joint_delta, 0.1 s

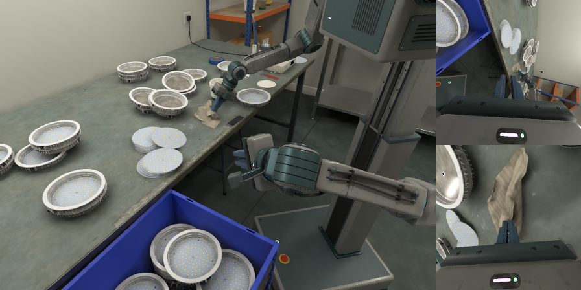R joints -23 39 101 34 -45 -95, 414 -460 794, 51 3 -86, -84 -22 -50, 2. L joints -3 22 115 75 -80 -151, 463 171 1003, 24 -83 -51, 10 -50 86, 12. Torso joints 880. Camera 607 657 1412, -15 -79 -59, -98 19 -1

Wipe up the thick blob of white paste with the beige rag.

R483522520508492494502
